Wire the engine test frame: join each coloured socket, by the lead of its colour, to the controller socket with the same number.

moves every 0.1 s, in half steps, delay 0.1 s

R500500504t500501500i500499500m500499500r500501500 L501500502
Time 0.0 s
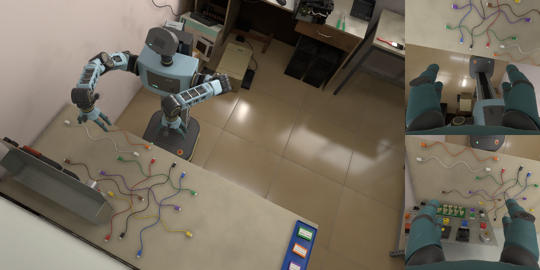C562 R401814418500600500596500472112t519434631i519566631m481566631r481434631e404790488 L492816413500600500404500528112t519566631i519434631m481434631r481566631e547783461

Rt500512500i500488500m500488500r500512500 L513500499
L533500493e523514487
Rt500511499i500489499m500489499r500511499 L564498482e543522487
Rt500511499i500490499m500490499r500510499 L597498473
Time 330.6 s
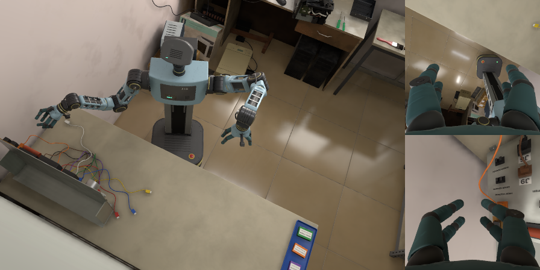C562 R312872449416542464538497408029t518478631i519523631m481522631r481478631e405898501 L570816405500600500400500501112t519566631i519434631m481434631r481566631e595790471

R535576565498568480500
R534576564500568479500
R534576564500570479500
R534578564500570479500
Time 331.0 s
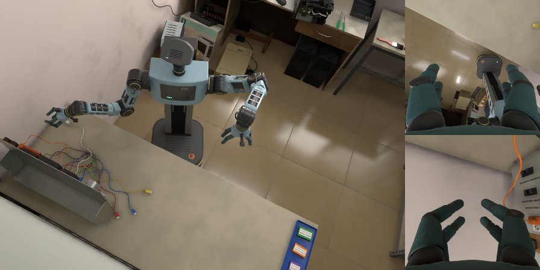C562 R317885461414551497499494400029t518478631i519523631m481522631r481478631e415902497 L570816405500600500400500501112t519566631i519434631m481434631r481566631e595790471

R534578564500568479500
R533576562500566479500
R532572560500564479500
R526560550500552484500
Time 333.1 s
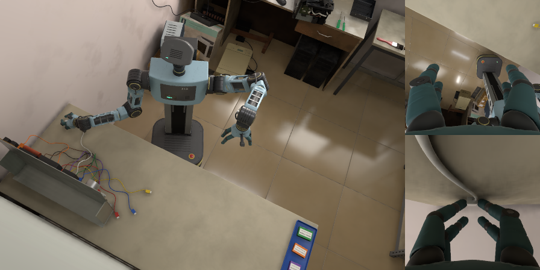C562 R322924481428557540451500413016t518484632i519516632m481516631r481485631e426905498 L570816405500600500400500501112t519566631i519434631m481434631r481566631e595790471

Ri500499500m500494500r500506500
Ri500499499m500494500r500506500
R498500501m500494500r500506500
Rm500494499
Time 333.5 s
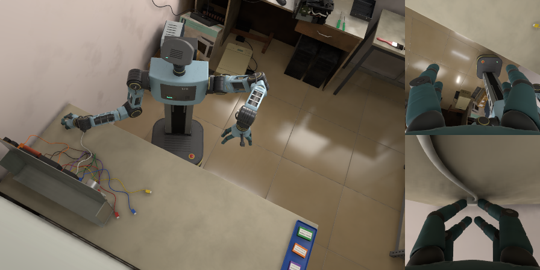C562 R322924481428557540451499413016t518484632i519516632m481510631r481492631e426905498 L570816405500600500400500501112t519566631i519434631m481434631r481566631e595790471

Rt500509497i500487495m500489495r500511495
R501498502t500523488i500467481m500470479r500530478
Rt500526486i500463476m500466475r500534473
Rt500519491i500470484m500474483r500526482
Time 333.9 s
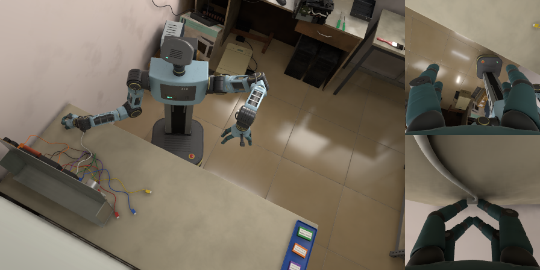C562 R322924481428558540451500413012t518486630i519514631m481506630r481496630e426905498 L570816405500600500400500501112t519566631i519434631m481434631r481566631e595790471

R501496502i500470483
R503488501
R503480498
R509464495
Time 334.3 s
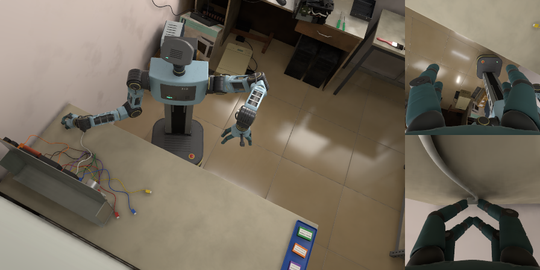C562 R322923481428558540451500413012t518487630i519514631m481506630r481496630e426905498 L570816405500600500400500501112t519566631i519434631m481434631r481566631e595790471

R511452496
R511450496
R510456497
R506472499
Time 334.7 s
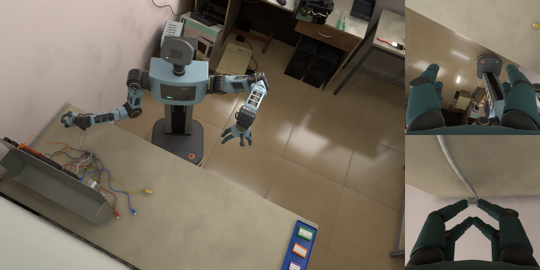C562 R324916480428558539452500413012t518487630i519514631m481506630r481496630e426905497 L570816405500600500400500501112t519566631i519434631m481434631r481566631e595790471

hold
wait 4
R498500501
hold
R498500501
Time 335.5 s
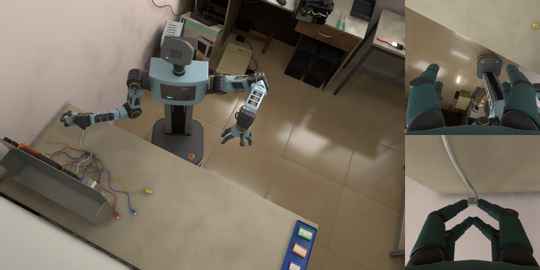C562 R324913480428557540451500413012t518487630i519514631m481506630r481496630e426905496 L570816405500600500400500501112t519566631i519434631m481434631r481566631e595790471

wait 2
R503488489500490500500
R507476475499480503500
R514458455498462505500
R518444439499450507500
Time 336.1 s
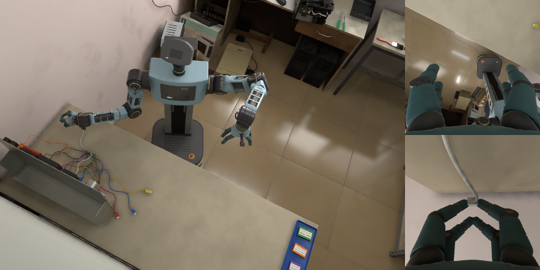C562 R324912478427557536455500411012t518487630i519514631m481506630r481496630e426905496 L570816405500600500400500501112t519566631i519434631m481434631r481566631e595790471

R523432427499440507500
R524428420500436509500t500522489i500464477m500469478r500531477
R524426420499432510500t500525486i500460472m500465472r500535471
R523426418499432510500t500529483i500456466m500461466r500538465
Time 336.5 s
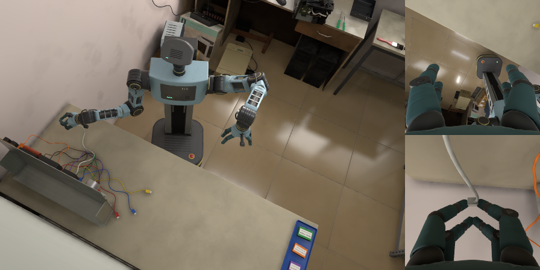C562 R328902466417554511485498401012t518487630i519514631m481506630r481496630e428906501 L570816405500600500400500501112t519566631i519434631m481434631r481566631e595790471

R523424418498430508500t500532480i500453460m500459460r500541459
R523422418498430508500t501535476i500451453m500456454r500544452
R523424418499430510500t501536474i500450450m500455451r500544449
R521424419499432510500
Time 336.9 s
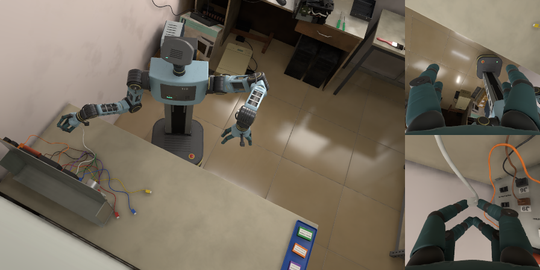C562 R332889451416550477525498403011t518487630i519514631m481505630r481496630e424905507 L570816405500600500400500501112t519566631i519434631m481434631r481566631e595790471

R517428417498432508500
R509432414498430505500
R494444412501430502500
R478454409504430500500e399450479
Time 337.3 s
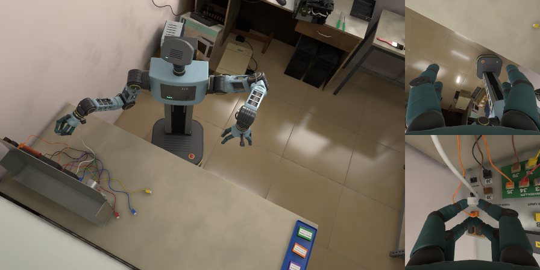C562 R335877436429546447560499420010t519487630i519514631m481505630r481496630e413902510 L570816405500600500400500501112t519566631i519434631m481434631r481566631e595790471

R462466404507434496500e394438463
R453474400508438493500e397428452
R451484406506454494500
R454490418504470495500
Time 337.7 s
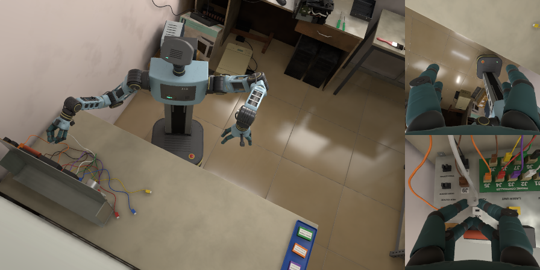C562 R331871419455550426586501449010t519487630i519514631m481505630r481496630e396892504 L570816405500600500400500501112t519566631i519434631m481434631r481566631e595790471

R463498434
R470500448
R482500469t499535475i500450449
hold
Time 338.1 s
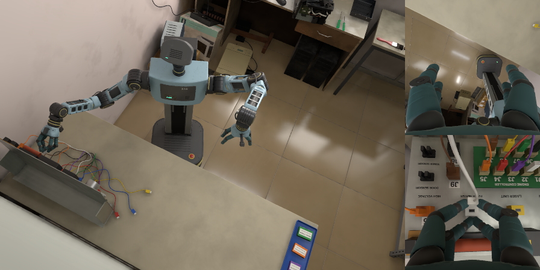C562 R325871406467552421592500461010t519487630i519514631m481505630r481496630e387883497 L570816405500600500400500501112t519566631i519434631m481434631r481566631e596790471

R496498498
Rt500531480i501453457m500458459r500541458
Rt500527485i501457466m500463468r500537467
Rt500522489i501463474m500469476r500532475
Rt500516493i501469482m500475484r500525483
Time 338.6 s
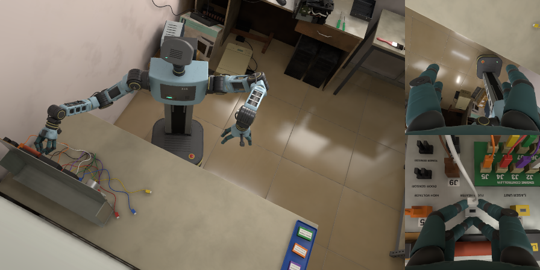C562 R324871404466552421592500460011t518487630i519514631m481505630r481496630e386882496 L570816405500600500400500501112t519566631i519434631m481434631r481566631e595790471

Rt500517493i501469482
R504496502
hold
hold
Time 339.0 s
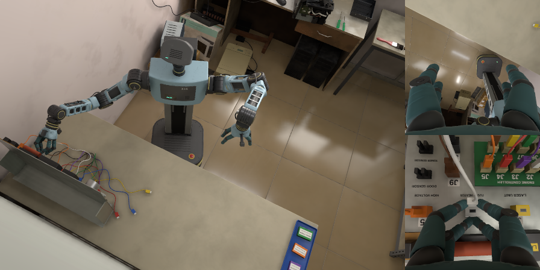C562 R324871404466552421592500460012t518486631i519514631m481506630r481496630e386882496 L570816405500600500400500501112t519566631i519434631m481434631r481566631e595790471

hold
R500488496501500502500
R499478489
R496476484
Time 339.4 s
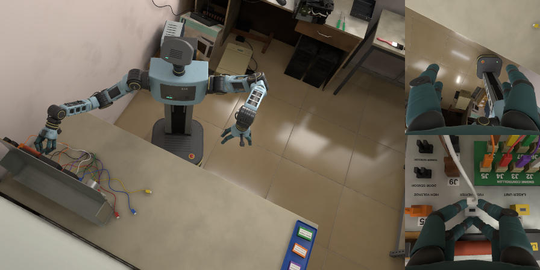C562 R324870403466552422592500460012t518486631i519514631m481506630r481496630e386882496 L570816405500600500400500501112t519566631i519434631m481434631r481566631e595790471

R493480483501500502500
R494488485
R495492487
R498498492
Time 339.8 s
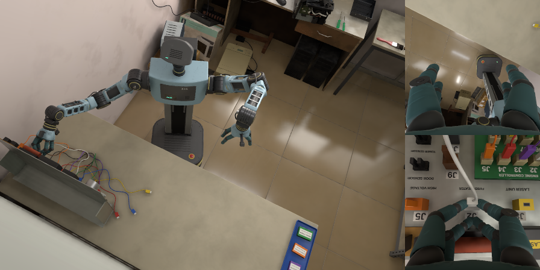C562 R322867400466552422592501460012t518486631i519514631m481506630r481496630e384879494 L570816405500600500400500501112t519566631i519434631m481434631r481566631e595790471

R499498494t500520491i501467480m500472481r500528480
R499500494t500524487i501462474m500467475r500533474
R497500495t500528484i501458468m500463469r500537468
Rt500531481i501455462m500460463r500540462
